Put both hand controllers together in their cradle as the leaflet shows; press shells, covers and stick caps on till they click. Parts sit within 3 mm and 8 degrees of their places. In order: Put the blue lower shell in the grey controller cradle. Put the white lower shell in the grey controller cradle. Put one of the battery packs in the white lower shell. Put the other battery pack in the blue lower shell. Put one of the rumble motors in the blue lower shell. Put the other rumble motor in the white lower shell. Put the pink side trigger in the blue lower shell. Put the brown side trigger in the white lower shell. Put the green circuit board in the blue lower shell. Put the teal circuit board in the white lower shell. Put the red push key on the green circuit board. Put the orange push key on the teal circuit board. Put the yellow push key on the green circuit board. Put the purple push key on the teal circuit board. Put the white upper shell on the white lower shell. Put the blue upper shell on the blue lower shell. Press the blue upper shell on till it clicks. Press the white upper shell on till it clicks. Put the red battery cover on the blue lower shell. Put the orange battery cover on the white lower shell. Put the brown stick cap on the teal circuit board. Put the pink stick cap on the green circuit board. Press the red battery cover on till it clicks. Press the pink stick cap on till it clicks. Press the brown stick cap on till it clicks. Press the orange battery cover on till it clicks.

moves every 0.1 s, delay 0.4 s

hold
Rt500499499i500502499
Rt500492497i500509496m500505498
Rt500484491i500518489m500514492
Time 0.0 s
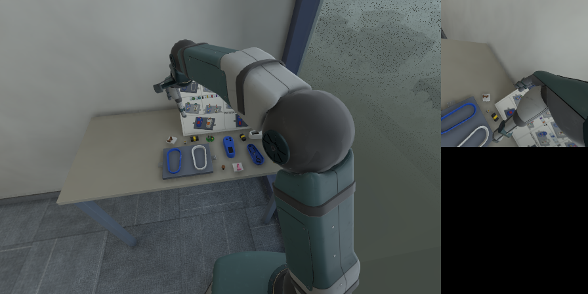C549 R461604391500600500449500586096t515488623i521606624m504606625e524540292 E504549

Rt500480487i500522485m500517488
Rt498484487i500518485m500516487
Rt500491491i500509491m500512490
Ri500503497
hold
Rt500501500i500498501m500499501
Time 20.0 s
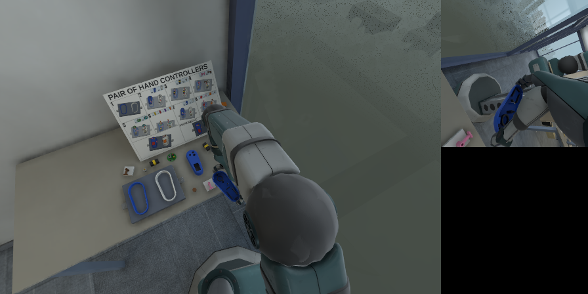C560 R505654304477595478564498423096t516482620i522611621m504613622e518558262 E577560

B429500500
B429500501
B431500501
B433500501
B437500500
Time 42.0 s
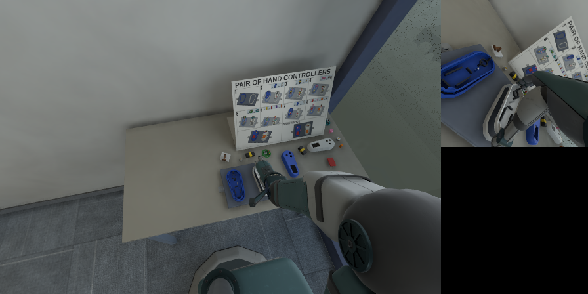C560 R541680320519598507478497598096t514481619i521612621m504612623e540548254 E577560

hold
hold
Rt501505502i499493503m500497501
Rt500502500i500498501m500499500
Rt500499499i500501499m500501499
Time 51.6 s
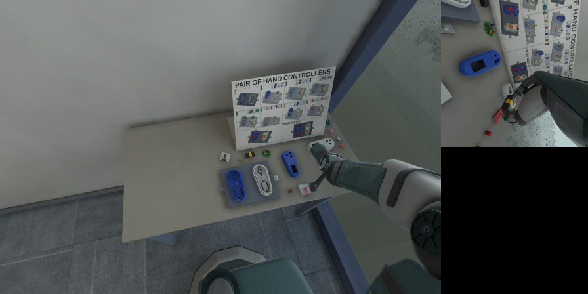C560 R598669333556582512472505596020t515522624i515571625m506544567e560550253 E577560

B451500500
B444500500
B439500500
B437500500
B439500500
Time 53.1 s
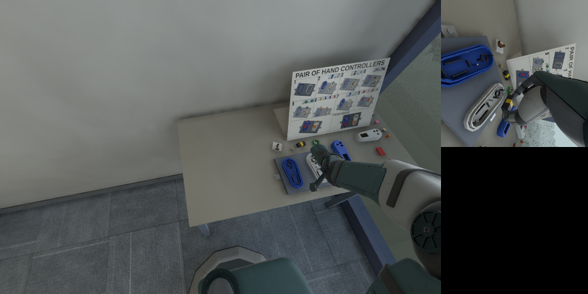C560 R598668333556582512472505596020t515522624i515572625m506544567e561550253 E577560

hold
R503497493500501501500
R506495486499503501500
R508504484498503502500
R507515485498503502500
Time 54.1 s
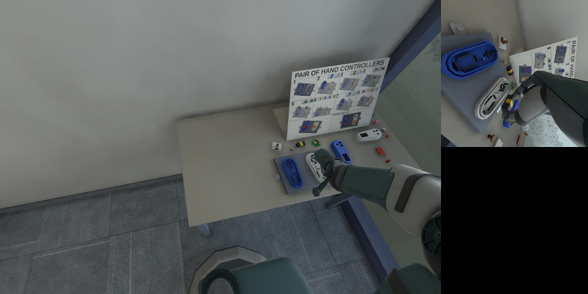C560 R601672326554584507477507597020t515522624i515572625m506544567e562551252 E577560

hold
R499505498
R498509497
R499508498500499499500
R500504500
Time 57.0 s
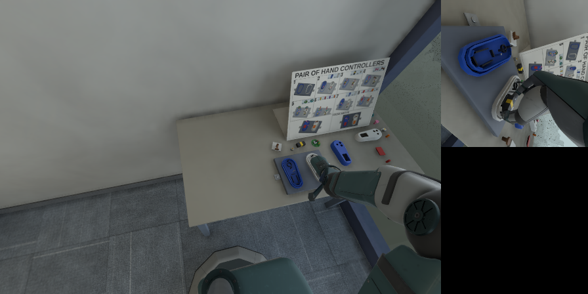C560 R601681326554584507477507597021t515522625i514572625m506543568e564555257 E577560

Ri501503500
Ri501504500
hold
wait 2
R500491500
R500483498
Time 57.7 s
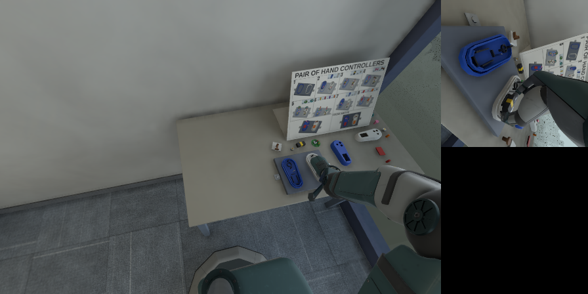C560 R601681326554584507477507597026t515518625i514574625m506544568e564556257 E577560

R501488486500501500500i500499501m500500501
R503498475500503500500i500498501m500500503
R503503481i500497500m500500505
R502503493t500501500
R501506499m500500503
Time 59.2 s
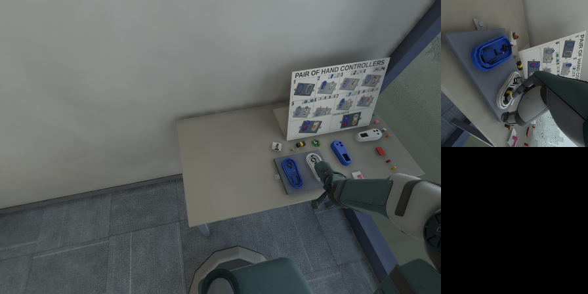C560 R601677319554584505480507598026t515519625i515575625m506543574e564551251 E577560

hold
R499492503t500506500i500494500
R497485510500499501500
R492486526501498501500t500502499i500497499
R488491542502497502500t501506499i501494499m500500499
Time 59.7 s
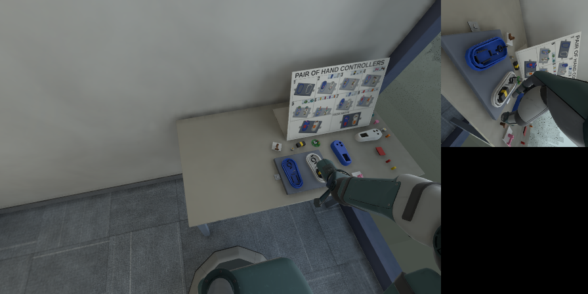C560 R602673319554584505480507598026t515519625i515575626m506543574e563549249 E577560

R485496551502496502500t501500500i500499500m500500501
R484498553502496502500t500503500i500496500m500500499
R483500553502497502500t500503499i500496499m500500497
R483504553502497503500t499500500i500501500m500500501
R485513547502498502500t500499500
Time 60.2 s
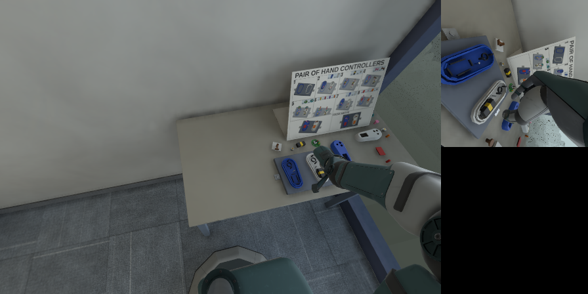C560 R598668333552585508476505597015t515525624i516568625m506543573e560549251 E577560

R488521537502499502500
R492525520
R496524507502500501500
R498514501
hold
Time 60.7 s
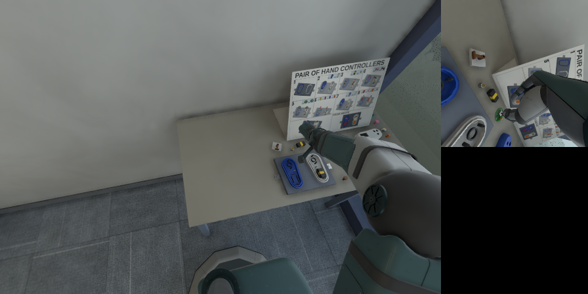C560 R590671359548587513471502596015t515526624i515568625m506543574e558561264 E577560

R499500499500500500500
hold
R500501499i500499500
R500505499t500503499i500496499m500500498
R500510499t500502500i500497500m500501500
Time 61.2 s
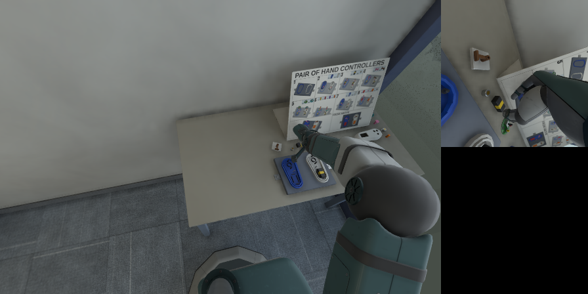C560 R589679363547587514471500596015t515526624i515569625m506543575e558569269 E577560

R501513500500499499500t500503500i500498500m500500499
R501512500i500499500m500500498
R500509499t500499500m500500501
R500508499t500502500i500497500m500500499
R500506500t500501500i500499500m500500501
Rt500503500i500498500m500500498
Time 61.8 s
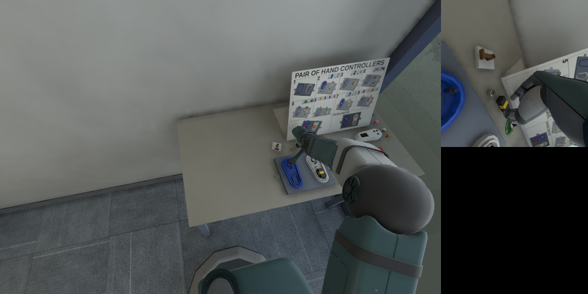C560 R589683363547587514471500596012t515528624i516566625m506544574e559571271 E577560

Rt500498500i500502500m500500502
Rt500503500i500497500
R500500500
hold
Rt500499500i499500500
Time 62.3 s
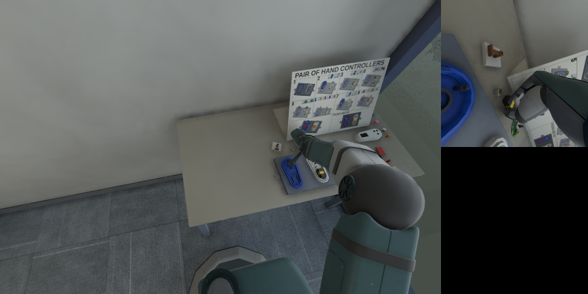C560 R589687363547587514471500596008t515530624i516564625m507543572e559574272 E577560

Rt500502499i500497499m500500498
Rm500500497
Rt500503499m500500497
Rt500503500m500500497
Rm500500497
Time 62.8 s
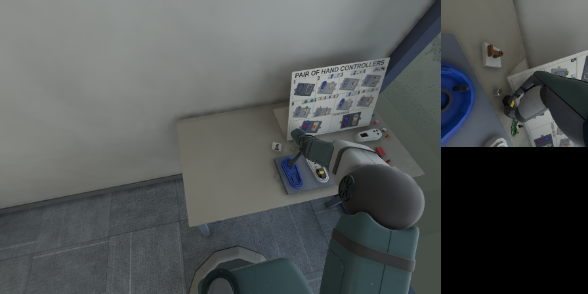C560 R589687363547587514471500596007t515531624i515563625m507543575e559574272 E577560

Rm500500497
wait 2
R499500499502497497500
R499501499503494493500
R499501498504492490500
R499501498505491488500
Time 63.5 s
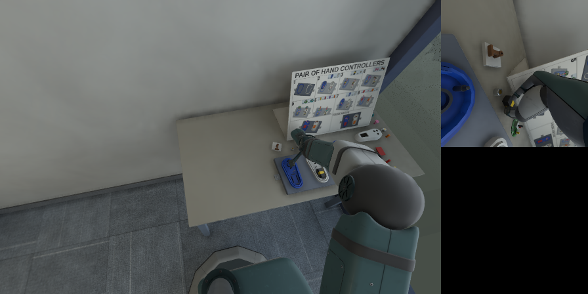C560 R589687363547587514471500596006t515532624i515562625m507544569e559574272 E577560

R498502498504492489500
R499502498503494491500
R500501499502497495500
hold
hold
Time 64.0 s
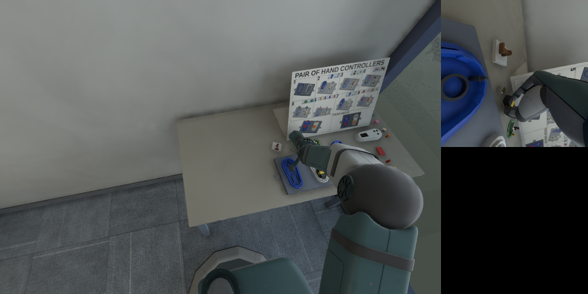C560 R589687363557579525460500592006t515532624i515562625m507544568e559574272 E577560

hold
Rt500501500i500499500
Rt500499500i500501500
Rt500497500i500503500
hold
Ri500501500
Rt500499500i500501500m500500502
Rt500499500m500499503
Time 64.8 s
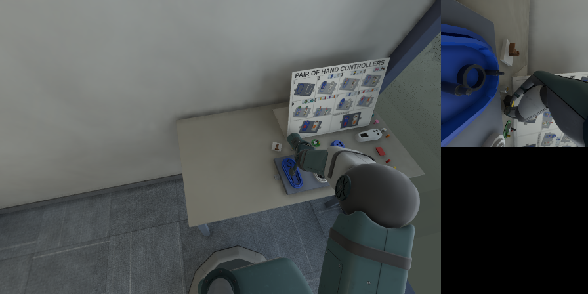C560 R589687362561573531455500589007t515531624i515562625m507544568e558574272 E577560

Rm500499503
Rm499500502
Ri500501500m499500502
R500498500m500500502
R500490500m500501502
R500482500501502502500
R501484500503508510500
R502491500506515519500t500493500i499506500
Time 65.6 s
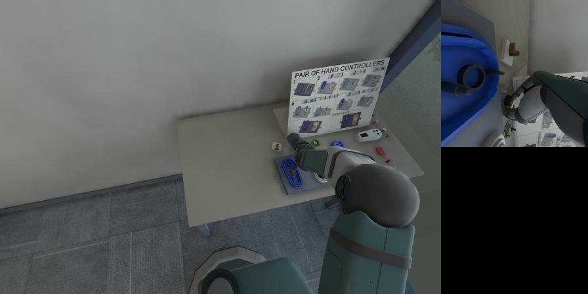C560 R589687362561573531455500589011t515528624i516566625m506543572e558574272 E577560

R502495501508519524500t500483500i499516500
R502495501508521525500i500515500
R503495500508521526500
R503496499509521526500
R503497499509521525500i500501500
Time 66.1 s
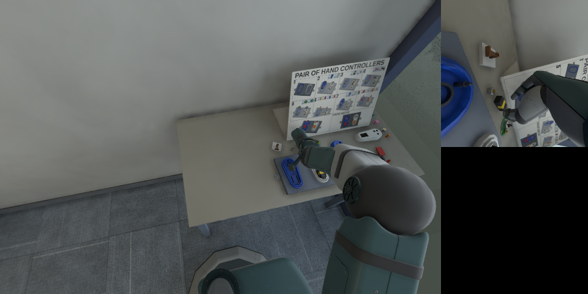C560 R589681362551582527471487595018t515524624i515570625m506544574e558570270 E577560

R504497499509521525500
R504497499509521526500
R504498498509521525500
R505500497510521525500
R505501496510521525500
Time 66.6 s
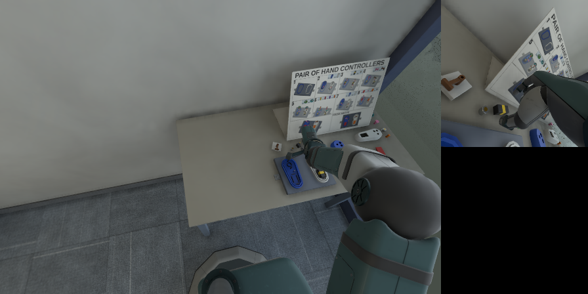C560 R589680362517595527520469593037t515511624i515583625m506544574e561569269 E577560

R504502497510520525500
R503504497510520525500
R503505497510519525500
R502505498509517523500
R502505499507513517500
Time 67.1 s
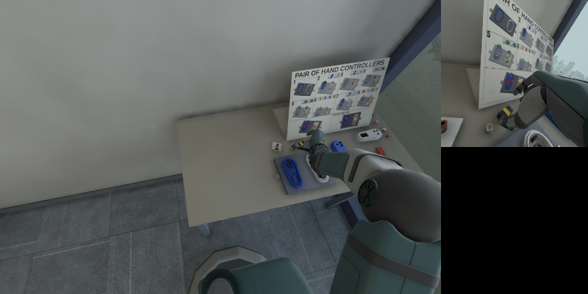C560 R590679362486589544566476571037t515511624i515583625m506544574e563569268 E577560

R501505499505508511500
R501504499502504505500
hold
R500500500500500500500
hold
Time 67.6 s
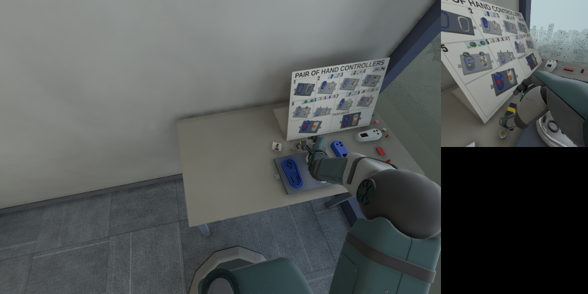C560 R590681362470571563589498545037t515511624i515583625m506544574e565572269 E577560

R500500500t500505500i500495500
R501506500498499499500
R501511501497498498500t500505500i500495500
R500510501t500501500i500499500
R499507500t500503500i500496500m500500498
R500504500t500501500i500498500m500499500
Rt500503500i500496500m500500498
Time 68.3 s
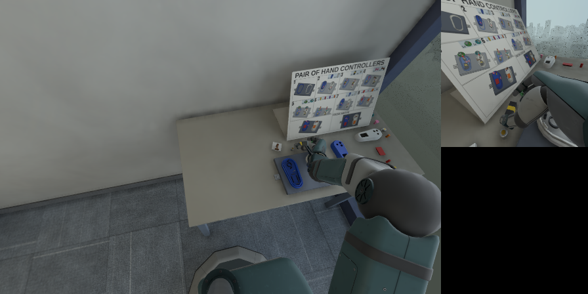C560 R590683362469571564590500543032t515514624i515579625m506544574e565573270 E577560

R501501500499500500500t500501500i500501500m500500501
Rt500504500i500496500
R500500499500500500500t500504500i500496500
Rt500504500i500495500
Rt500504500i500495500
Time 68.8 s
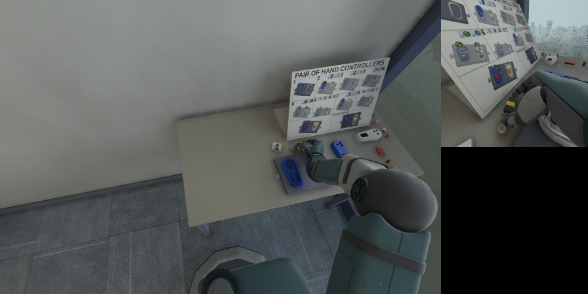C560 R590686362469572562590500545027t515517624i515575625m506543573e565576271 E577560

Rt500502500i500497500
Rt500503499i500497499m500500498
Rt500505499i500495499m500500497
Rm500500497
Rm500500497
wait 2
R500499501497498499500
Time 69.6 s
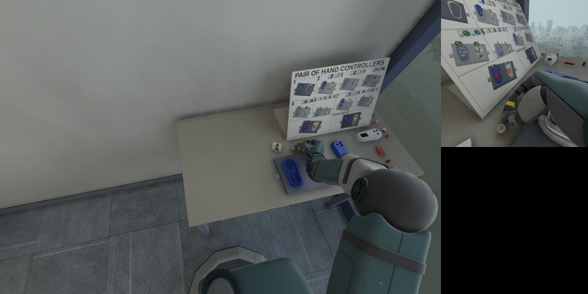C560 R590687362469572562590500545021t515521624i515571625m506543572e565576271 E577560

R500499501493496497500
R500498502490493494500
R500498502488490492500
R499498503487489492500
R499498502488489492500
R500499502491491494500
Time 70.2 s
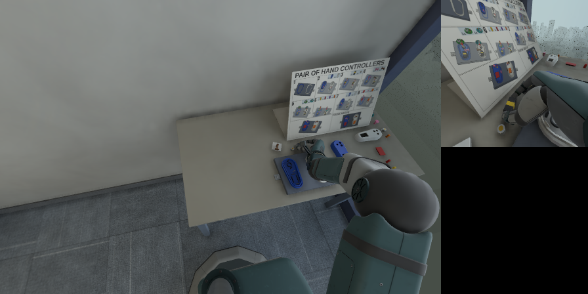C560 R590687362469576557588500547021t515521624i515571625m506543569e565575271 E577560

R500499502494493495500
R500500501497496497500
hold
hold
Rt500504500i500497500m500500499
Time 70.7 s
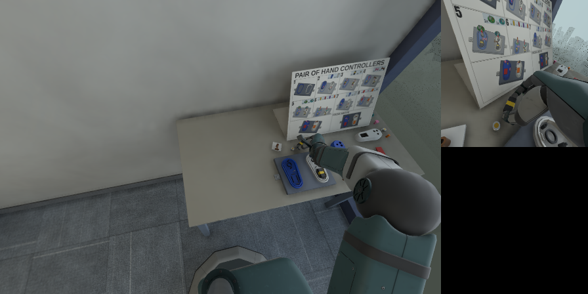C560 R590686362472590535578500563021t515521624i515571625m506543569e565574270 E577560

Rt500501500i500499500
Rt500499500i500501500m500500501
Rt500497500i500503500m500500501
Rt500496500i500503500
Rt500497500
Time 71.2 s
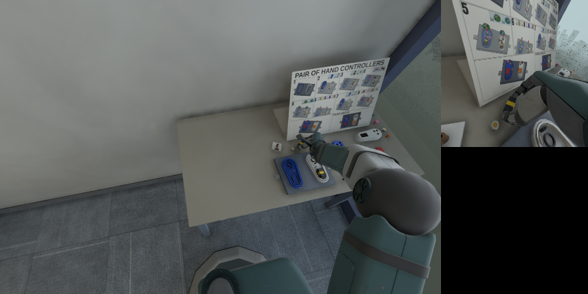C560 R590686362473591531576500565021t515521624i515571626m506543569e565574270 E577560

Rt500499500i500502500m500500502
Rm500500503
Rm500500504
hold
hold
Rt500506500i500494500
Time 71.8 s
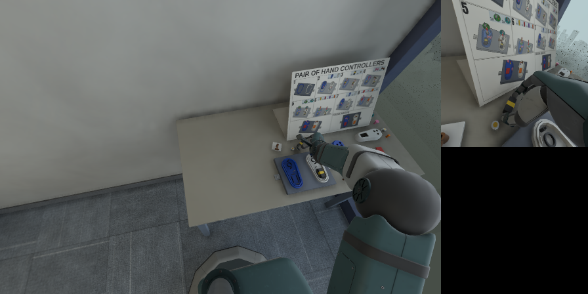C560 R590686362473591531576500565027t515517624i515575626m506543570e565574270 E577560

hold
Ri500493500
Rt500501500i500497500
Rt501505499i501494498m500500499
Rm500500497
Rt501507499i501493499
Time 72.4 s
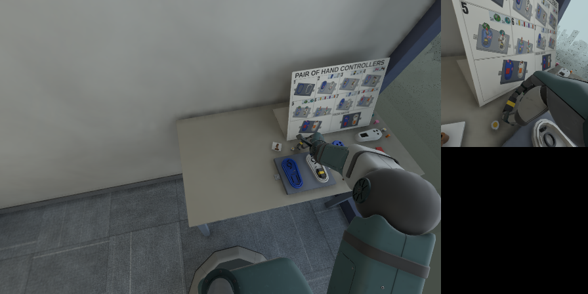C560 R590686362473591531576500565022t515521625i515572626m506543574e565574270 E577560

Rm500500497
Rm500500497
Rt500506499
hold
R500493499
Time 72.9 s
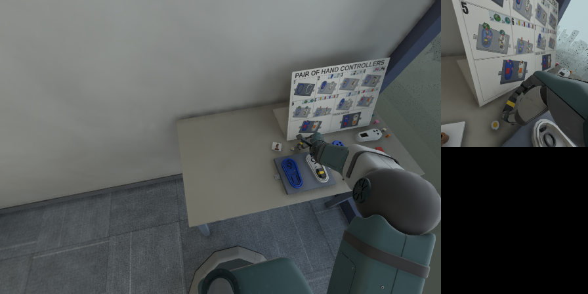C560 R590686362473591531576500565021t515521624i515570626m506543571e565574270 E577560

R500482499m500501499
R498469499500501501500
R496457498
R485455494500499501500
R468463486500497502500
R454476480500496502500
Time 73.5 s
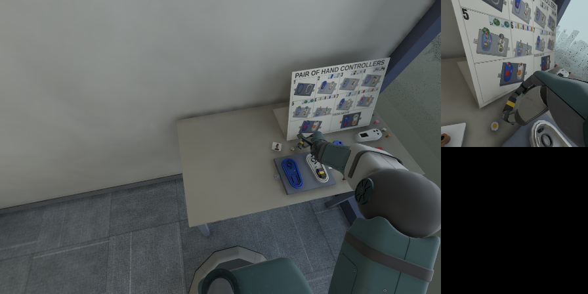C560 R590683362473591531576500565021t515521625i515570626m506544568e564571269 E577560

R448488478500494502500
R445496478500493502500
R444500477500493502500
R444504477500493502500
R444507478500492502500
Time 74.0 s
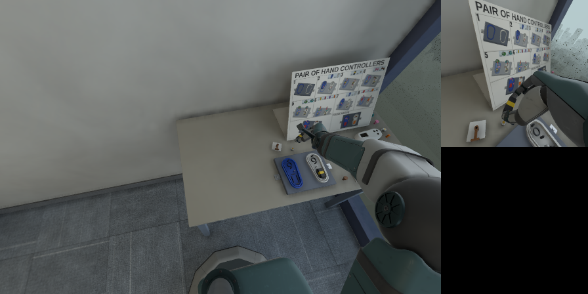C560 R578663357470590531574501567021t515521624i515570626m506544567e557555259 E577560

R446510479500492502500
R449511479500492502500
R456510482500493502500
R465507486499494501500
R477505491499496501500
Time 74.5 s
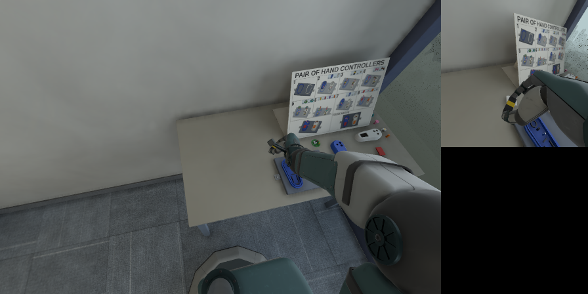C560 R549664344463589527564503577021t515521624i515570626m506544567e545547253 E577560

hold
R496500499
hold
hold
R500500500
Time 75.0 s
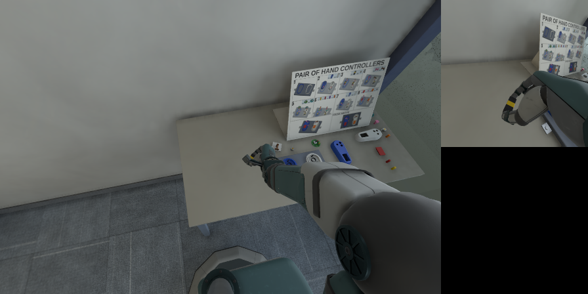C560 R530668335459588522555505583021t515521624i515570626m506544567e538547253 E577560

hold
B504500500
B511500500
B519500500
B526500499
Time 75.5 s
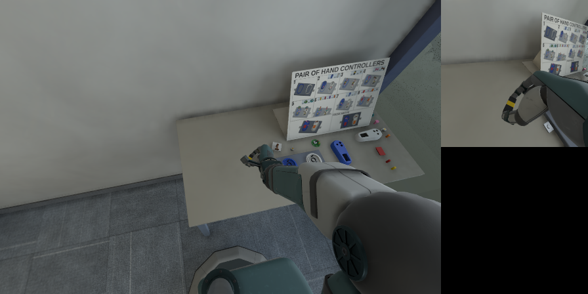C560 R528669335458588522555505584021t515521624i515570626m506544567e538547253 E577560

B533500499
B539500499
B546500499
B552500499
B557500499
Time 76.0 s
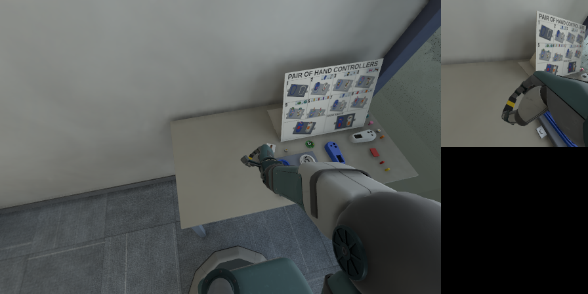C560 R529668335458588522555505583021t515521624i515570626m506544567e536547252 E577560

B561500498
B564500498
B567500498
B570500498
B572500498
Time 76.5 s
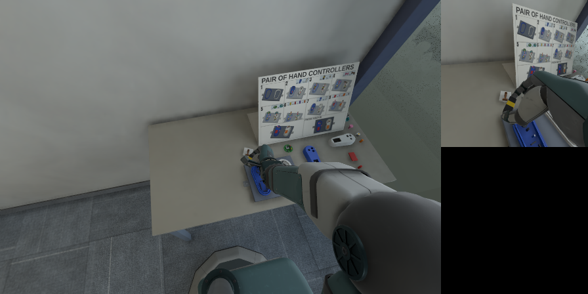C560 R529669335458588522555505583021t515521624i515570626m506544567e534547252 E577560

B572500498
B571500498
B570500498
B569500499
B566500499
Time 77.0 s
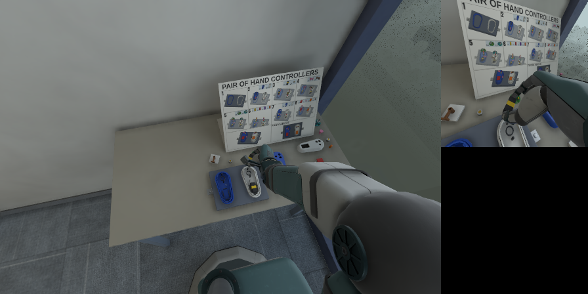C560 R528669335458588522555505583021t515521624i515570626m506544567e534547252 E577560

B562500498
B558500498
B553500499
B548500499
B541500499
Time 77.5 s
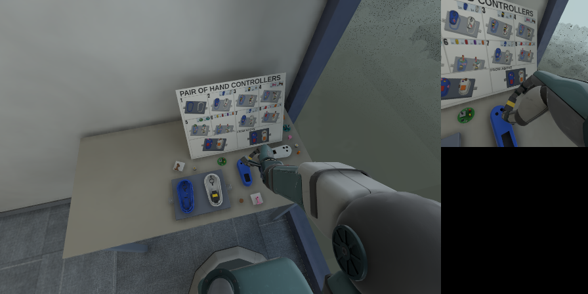C560 R528669335458588522555505584021t515521624i515570626m506544567e534547252 E577560

B534500499
B528500499
B521500500
B513500500
B505500501
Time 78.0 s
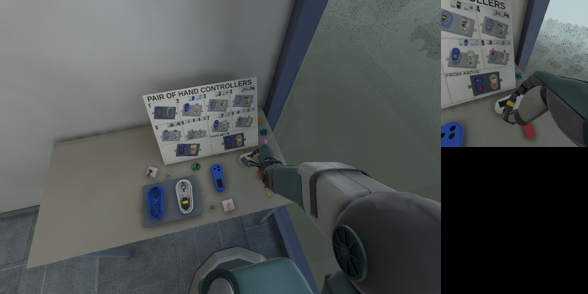C560 R528669335458588522555505584021t515521624i515570626m506544567e535547252 E577560

B501500506
B500500517
Rt501506499 B500500530
R499500500 B500500543
B500500553
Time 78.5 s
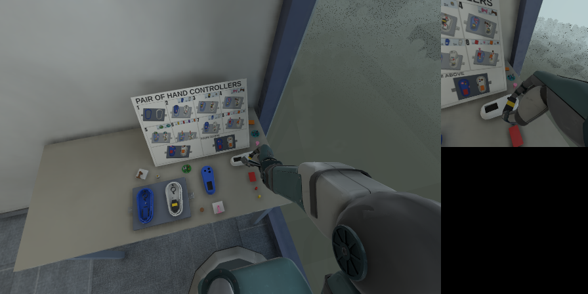C560 R528669335458588522555505584021t515521624i515570626m506544567e538547253 E577560

B500500562
B500500569
B500500574
R499499500 B500500576
B500500576
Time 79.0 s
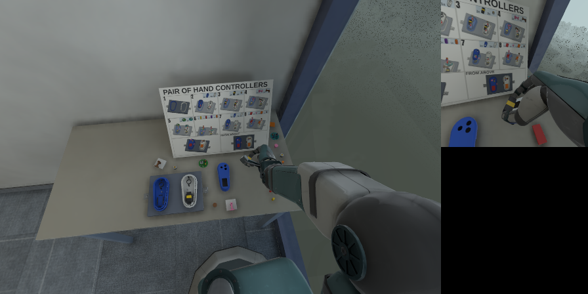C560 R528669335458588522555505584021t515521624i515570626m506544567e539547252 E577560

B500500574
B500500570
B500500564
B500500556
B500500545
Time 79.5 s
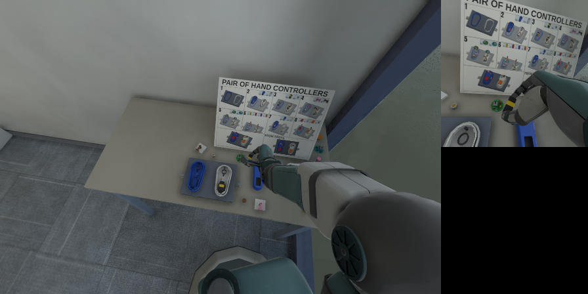C560 R528668335458588522555505584021t515521624i515570626m506544567e539547252 E577560

R501500500 B500500533
B500500521
R501500499 B500500509
R501500499
hold
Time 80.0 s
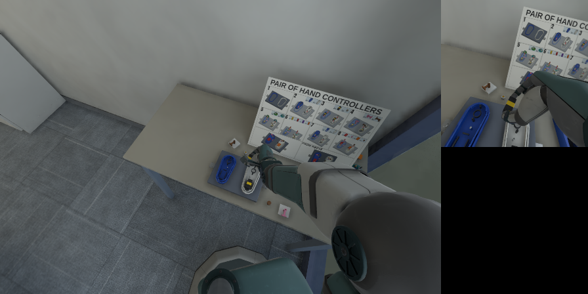C560 R528668335458588522555505584021t515521624i515570626m506544567e538547252 E577560

hold
hold
R492497496500498500500
R481494491500496500500
R469493486500494501500
R461496483500493501500
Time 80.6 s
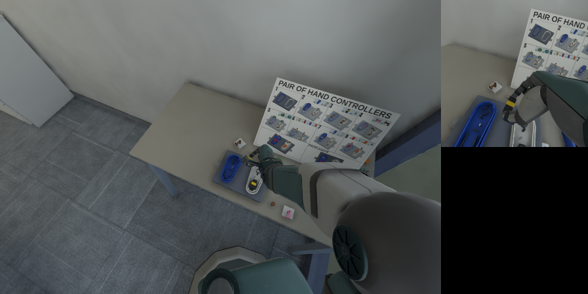C560 R529669335458588522555505583021t515521624i515570626m506544567e538547253 E577560

R461506484500493501500
R467518487499494501500
R480524492499497501500
R492522497500499501500
R498513499
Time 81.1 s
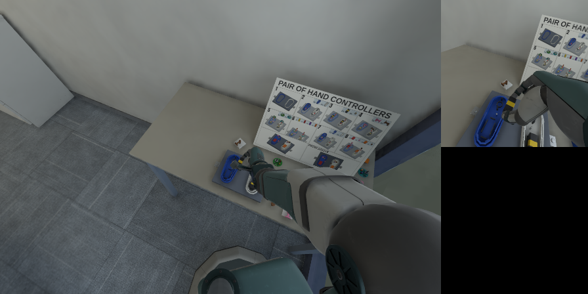C560 R517666330456588519548505588021t515521624i515570626m506544567e533544249 E577560

hold
hold
R500500500
R500501500
R499504500
